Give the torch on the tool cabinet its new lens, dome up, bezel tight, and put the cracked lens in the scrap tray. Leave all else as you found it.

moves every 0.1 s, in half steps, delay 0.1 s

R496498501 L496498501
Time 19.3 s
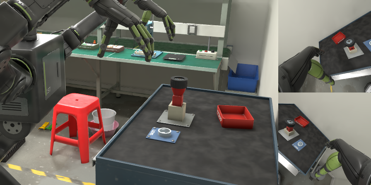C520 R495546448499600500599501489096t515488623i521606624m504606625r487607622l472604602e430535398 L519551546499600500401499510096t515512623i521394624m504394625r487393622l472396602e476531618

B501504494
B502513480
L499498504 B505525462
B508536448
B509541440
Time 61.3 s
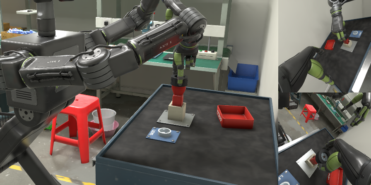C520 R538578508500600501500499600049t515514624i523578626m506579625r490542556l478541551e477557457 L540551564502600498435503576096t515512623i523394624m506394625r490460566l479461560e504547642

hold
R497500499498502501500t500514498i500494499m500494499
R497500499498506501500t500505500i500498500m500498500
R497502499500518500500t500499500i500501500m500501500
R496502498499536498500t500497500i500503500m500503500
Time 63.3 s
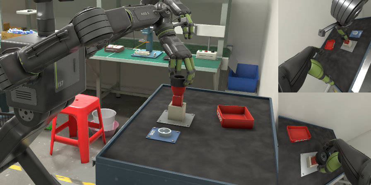C520 R538578507501600500547500412063t515508624i524586626m506586625r490540566l479539559e473533473 L540551563502600498435503576096t515512623i523394624m506394625r490460566l479461560e504547641

R496498501500536500500
hold
hold
Rt500501500i500499500m500499500
Rt500511500i500489500m500490500
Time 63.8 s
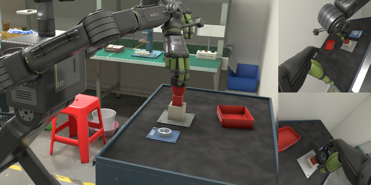C520 R538578508500600499515499401063t515508624i524586626m506586625r490540566l479539560e476535482 L540551563502600498435503576096t515512623i523394624m506394625r490460566l479461560e504547641

R497500499500496500500t500505500i500498500m500498500l500500499
R497500499500494500500i500497500m500496500l501500500
R496498498503492501500t500501500i500498500
R496498498502484499500t500508499i499493499m500494499r500500499l500501499e495490489
R498498497500472500500t501515498i499491499m500492498r500500497l500500497
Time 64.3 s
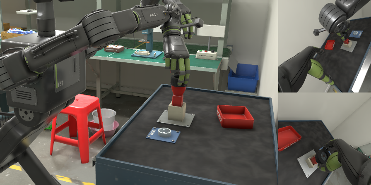C520 R538578508500600500519500402053t515513625i524581626m506581626r490540566l479539560e476535481 L540551563502600498435503576096t515512623i523394624m506394625r490460566l479461560e504547641

R497498499498438501500t501517497i499491499m500491498l501500497
R497498499500406500500t501518497i499490499m500491498r500500497l501501497
R496498498501392502500m500490498r500500497l501501497e467500402
R496498498501390502500
R497500499498388501500r500500497l500500498
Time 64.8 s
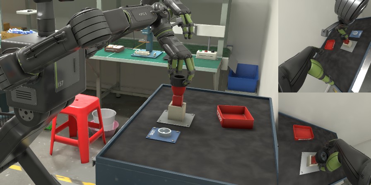C520 R538578508500600500574500432049t516515624i524579625m506579625r490540562l479540555e470533464 L540551563502600498435503576096t515512623i523394624m506394625r490460566l479461560e504547641

R497500499498388501500e473542417
R496500501501390502500t500517497r500501497l500500498
R496500501501392502500
R497502499499396503500
R497502499498398501500r499501498l500501499
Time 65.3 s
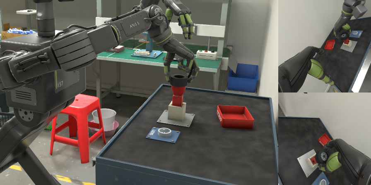C520 R537578508500600500596500527049t515515624i524578625m506579625r490541558l479540553e464544444 L540551563502600498435503576096t515512623i523394624m506394625r490460566l479461560e504547641

R497502499501396502500
R497502499499394503500
R496500501499394503500m501492499r500502499l500501499
R494500502499398503500
R494498502501424502500
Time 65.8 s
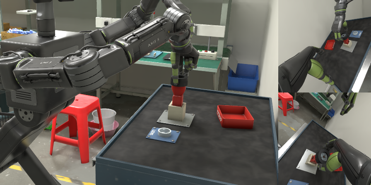C520 R538578508500600500534500594049t515514624i524578625m506579625r490542556l478541551e472557449 L540551563502600498435503576096t515512623i523394624m506394625r490460566l479461560e504547642

R494496502500464500500
R494494499
hold
hold
hold
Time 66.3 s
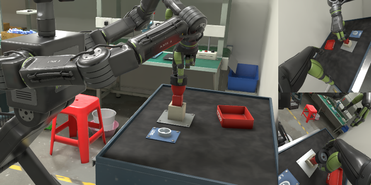C520 R537577508500600500500500600049t515514624i524578625m506579626r490543556l478542551e477557458 L540551563502600498435503576096t515512623i523394624m506394625r490460566l479461560e504547641

hold
hold
hold
R496490498 L496498491t500497501i501504501m500504500
R496480498 L495502479t500488501i501515501m500512500
